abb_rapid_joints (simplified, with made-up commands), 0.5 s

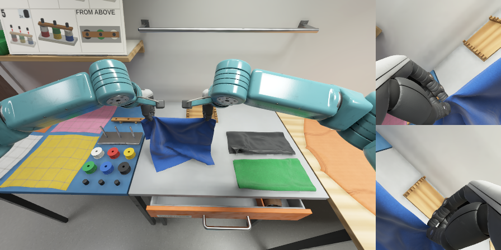R joints 95 27 -79 110 48 -92 78, 548 -66 962, 5 0 -100, 100 1 5, 0, tips 16 43 123, 21 55 125, 5 53 123. L joints 88 37 -72 115 47 -92 71, 548 130 962, 5 0 -100, -100 -1 -5, 0, tips 16 -42 122, 21 -57 125, 4 -57 124. Torso joints 236. Base. Head 0 45. Camera 179 0 1292, 71 0 -71, 0 -100 0
T_ROB_R: MoveAbsJ [94.6,26.6,-79.4,109.7,47.7,-91.9,77.8], v10, fine, tool0;
T_ROB_R: g_MoveTo 0.0;
T_ROB_R: Set_thumb [16.0,43.0,122.5];
T_ROB_R: Set_index [21.3,55.0,124.7];
T_ROB_R: Set_middle [4.8,53.2,123.5];
T_ROB_L: MoveAbsJ [88.4,37.1,-71.7,115.5,46.7,-92.0,71.1], v10, fine, tool0;
T_ROB_L: g_MoveTo 0.0;
T_ROB_L: Set_thumb [16.4,-42.2,122.5];
T_ROB_L: Set_index [21.3,-56.8,124.6];
T_ROB_L: Set_middle [4.1,-57.0,123.7];
Set_torso [235.9];
Set_base [0.0,0.0,0.0];
Set_head [0.1,45.0];

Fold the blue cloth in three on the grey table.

T_ROB_R: MoveAbsJ [98.2,26.0,-76.1,109.0,51.2,-95.2,76.2], v100, fine, tool0;
T_ROB_R: g_MoveTo 0.1;
T_ROB_R: Set_thumb [16.8,53.3,118.6];
T_ROB_R: Set_index [20.0,47.4,121.7];
T_ROB_R: Set_middle [4.8,51.8,122.7];
T_ROB_L: MoveAbsJ [92.5,35.6,-68.8,113.8,50.6,-95.1,68.4], v100, fine, tool0;
T_ROB_L: Set_thumb [16.5,-51.7,118.8];
T_ROB_L: Set_index [20.5,-49.2,121.8];
T_ROB_L: Set_middle [4.2,-55.0,122.8];
Set_base [0.1,0.0,0.0];
Set_head [0.1,44.9];
